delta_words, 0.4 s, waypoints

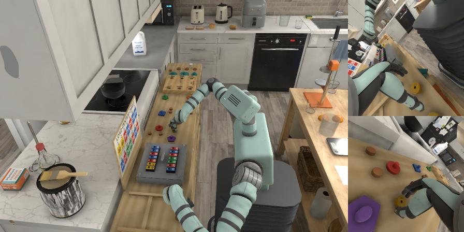R -46 1147 1431, 0 100 0, -38 0 92, 33, tips 13 17 104, 20 62 105, 5 63 105. L -18 1128 833, 0 100 0, -13 0 -99, 76, tips 13 6 104, 20 -80 105, 5 -84 105. Base. Camera 2012, -2 58 81, 100 4 0

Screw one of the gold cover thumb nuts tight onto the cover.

R left 1 down 10 tipaway 0 close 10t500505500i500494500m500494500 L up 1 near 1 close 16t500491500i500510500m500508500
